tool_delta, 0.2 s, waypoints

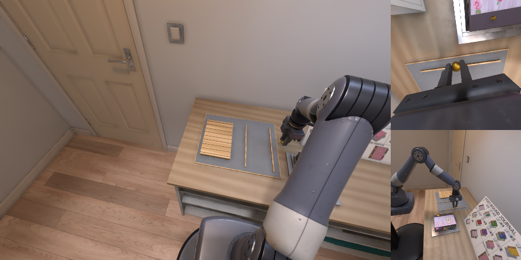R 429 650 469, 0 100 1, -7 1 -100, 21. Base. Camera 731, 0 77 64, 100 0 0

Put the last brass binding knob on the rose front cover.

R518518491499500483479 B500500500
